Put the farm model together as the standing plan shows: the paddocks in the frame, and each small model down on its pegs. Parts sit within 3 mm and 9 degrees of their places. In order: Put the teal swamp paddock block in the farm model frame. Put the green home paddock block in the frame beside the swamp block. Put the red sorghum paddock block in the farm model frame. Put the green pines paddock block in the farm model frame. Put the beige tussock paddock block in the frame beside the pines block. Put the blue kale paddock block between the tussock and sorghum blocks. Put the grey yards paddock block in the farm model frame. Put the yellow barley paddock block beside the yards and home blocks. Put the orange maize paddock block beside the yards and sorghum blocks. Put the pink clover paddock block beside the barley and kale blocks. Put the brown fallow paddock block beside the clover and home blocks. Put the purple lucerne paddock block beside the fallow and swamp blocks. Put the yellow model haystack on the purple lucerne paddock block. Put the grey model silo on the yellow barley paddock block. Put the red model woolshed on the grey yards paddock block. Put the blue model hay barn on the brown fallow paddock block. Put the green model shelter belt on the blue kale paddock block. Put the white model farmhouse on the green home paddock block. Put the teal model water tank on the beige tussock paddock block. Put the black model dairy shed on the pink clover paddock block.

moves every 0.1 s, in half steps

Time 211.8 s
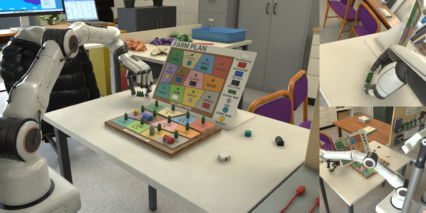C521 R475615606500600500593499464030t521531677i522602678m509562605r486558594l470556584e416541513

hold
hold
Rt500505500i500495500
hold
Ri500495500
Rt500504500i500495500
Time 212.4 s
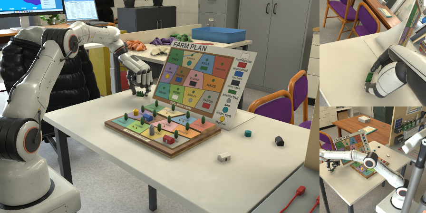C521 R475615606500600500593499464022t521536677i522597678m509562605r486558594l470556584e416541513

Ri499495500
Rt500504500i500495500
Rt500504500i500494500
Rt500504500i500494500
Rt500501499i500497499
Rt500505499i500494498m499500498r500500498l500500498
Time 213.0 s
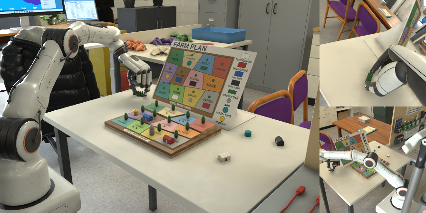C521 R475614606500600500593499464016t521539677i521591679m509562605r486558594l470556584e416541513

Rt500510498i501491497m500499495r500500496l501500496
Rt501511498r500500496
R500484497t501512498i502490498m500500495r500500496l501501496
R500460497m500500495r499500496l501501496
R503432492r499500496
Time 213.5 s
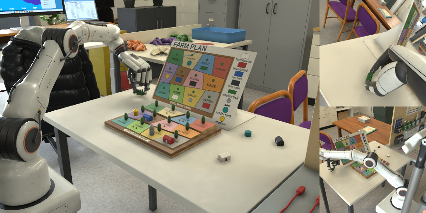C521 R475611606501600500593499464014t521541677i522591679m509562598r486557587l470556579e416540512

R506412483500502500500t501510498i501489497m500500496r500501496l500501497
R516418462500504500500m500500496r500501496l500501497
R530446434500508500500
R542474411500512500500t501510497m500500496r499501497l500501497
R545490403500512500500
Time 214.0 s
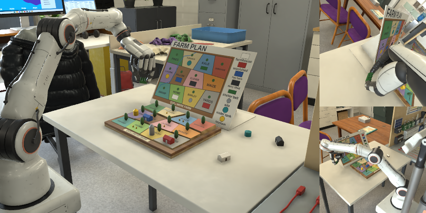C521 R481594593501600500591499459014t521541677i522590678m509562592r486558582l470558574e417530502

R543496401499512501500m500501497r500502498l500501498
R545498400497514500500
R546498401499514499500m500502499r500502499
R543498401499512499500
R543498401497512500500
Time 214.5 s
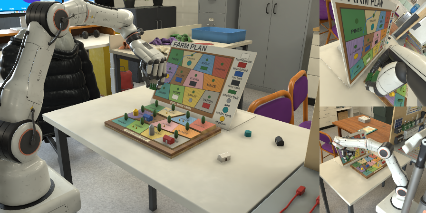C521 R493594566501600501586500449015t521540676i522590678m510564589r486560580l469559572e418518485

R543498401497514500500
R546498401497514500500
R545498400497512500500
R546498401499512499500
R543498401499514499500
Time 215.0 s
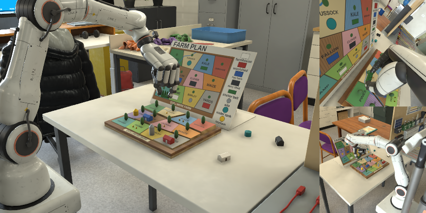C521 R506594540500600500579500439015t521541676i522590678m510564589r486561580l469559572e418513472

R543498401499514499500
R545498403499512499500
R542508411497512500500
R533522425497510500500
R522534448499506499500
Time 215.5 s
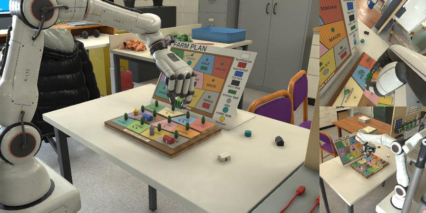C521 R517597515500600500572501430015t521541676i522590678m510564589r486561580l469559572e418510463

R510534476497504497500
R503528492
R500512500499500499500
hold
hold
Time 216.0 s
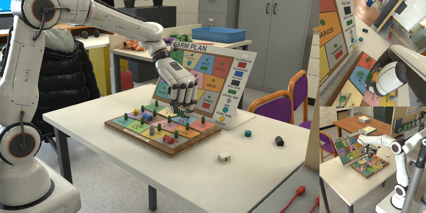C521 R519602512501600500571499429015t521541676i522590678m510564589r486561580l469559572e419511464

R499498499
hold
hold
R499500499
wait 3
R500506500497500500500
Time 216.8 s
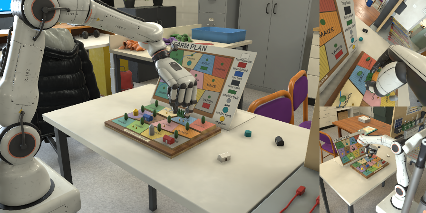C521 R519602512501600499571499429015t521541676i522590678m510564589r486561580l469559572e419511464

R499514501496500499500
R499514501
R500508500
R500506497
R500506497
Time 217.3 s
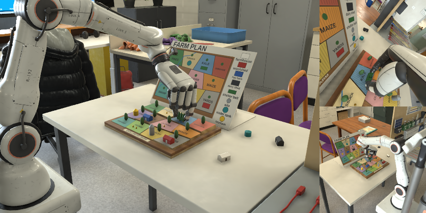C521 R519606513501600498571497429015t521541676i522590678m510564589r486561580l469559572e420511465

R499506499
R499506499
hold
hold
hold
R499500499t501505499i501495499
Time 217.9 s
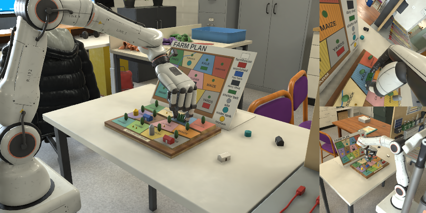C521 R519607513501600498571497429015t521540676i522590678m510564589r486561580l469559572e420511465

Rt500501500i500499500
Rt500499500i500501500
Rt500498500i500501500
Rt500498500i500502500
Rt500497500i500503500
R500496497t500493500i500508500m500497504r500499502l500500503
R500492497t500495500i500507499m500499505r500497509l500498505
